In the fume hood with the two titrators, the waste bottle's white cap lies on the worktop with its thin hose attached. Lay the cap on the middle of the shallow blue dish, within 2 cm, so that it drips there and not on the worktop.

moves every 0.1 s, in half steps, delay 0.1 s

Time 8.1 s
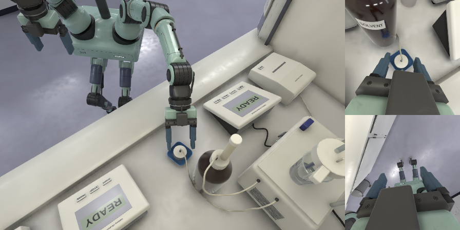C558 R409630389500600500401500511094e381599453 L514662318506572431400500492078e490623430

L493430572500500500515
L495444571
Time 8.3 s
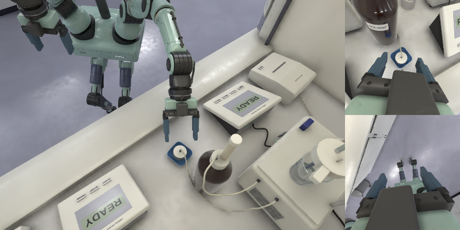C558 R409630389500600500401500511094e381599453 L514655323506572430400500492093e490617435

L494458559
L495476538
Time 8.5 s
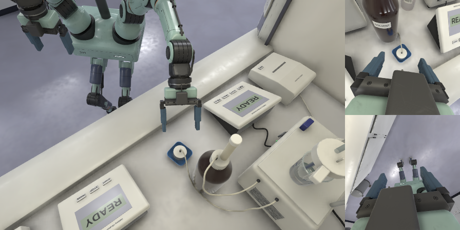C558 R409630389500600500401500511094e381599453 L513651329506572430400500492094e490610441

hold
hold
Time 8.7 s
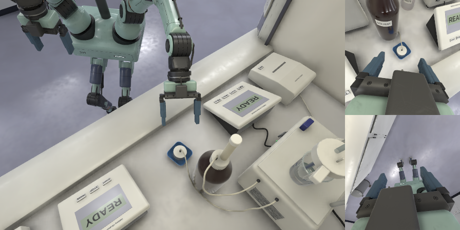C558 R409630389500600500401500511094e381599453 L513649332506572430400500492094e490606445

L501500502
hold
